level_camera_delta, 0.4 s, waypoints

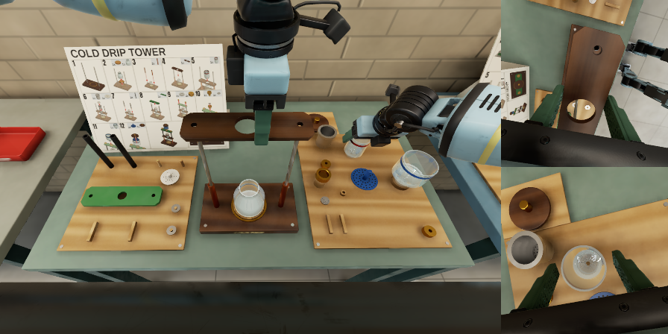R 322 496 449, -1 90 43, 100 1 0, 76. L 16 254 264, -1 100 0, 1 0 -100, 57. Base. Head 0 55. Camera 569, 0 82 57, 100 0 0

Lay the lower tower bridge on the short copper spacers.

R500500500 L501510499500500500490 B500500500
